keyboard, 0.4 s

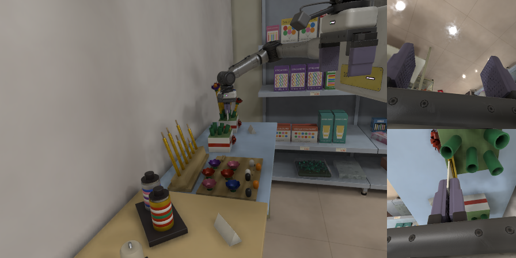R 156 321 1287, -1 100 -1, -96 0 27, 2. L 298 59 508, 0 100 0, -1 0 100, 94. Base. Camera 525, -3 30 95, 100 9 0

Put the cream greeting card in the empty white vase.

R> d4 f36 w16 z3
